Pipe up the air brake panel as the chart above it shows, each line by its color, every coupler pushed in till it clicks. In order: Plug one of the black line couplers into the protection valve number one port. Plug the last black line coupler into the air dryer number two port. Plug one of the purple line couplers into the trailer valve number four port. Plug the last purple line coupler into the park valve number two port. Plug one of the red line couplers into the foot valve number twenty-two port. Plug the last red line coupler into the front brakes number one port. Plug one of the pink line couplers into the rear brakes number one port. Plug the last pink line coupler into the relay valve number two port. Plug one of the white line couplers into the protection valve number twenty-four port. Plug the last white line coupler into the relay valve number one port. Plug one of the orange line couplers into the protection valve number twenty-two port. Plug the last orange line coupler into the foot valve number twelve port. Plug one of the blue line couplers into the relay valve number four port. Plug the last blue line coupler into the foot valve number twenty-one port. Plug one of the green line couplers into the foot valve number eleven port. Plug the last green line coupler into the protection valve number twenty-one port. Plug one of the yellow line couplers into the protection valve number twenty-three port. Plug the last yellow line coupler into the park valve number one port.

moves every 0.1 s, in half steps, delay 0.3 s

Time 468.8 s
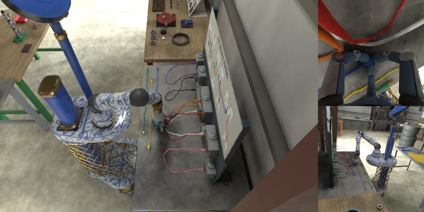C554 R495826436511589456426477437013t500486631i514508627m489508631e472706414

R488498498462496493500
R488498497462498493500e528538569
R486498497463496490500i495497498e525542568
R483496496466494491500
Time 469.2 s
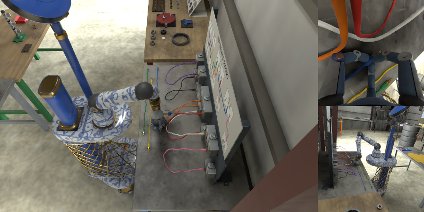C554 R494825435516576438425468442013t500487631i513508629m489509632e478710428

R482486495476494495500
R482476495488494498500
R488480497t500505497i500500501m507493494
Rt500504498i502501502m506494495
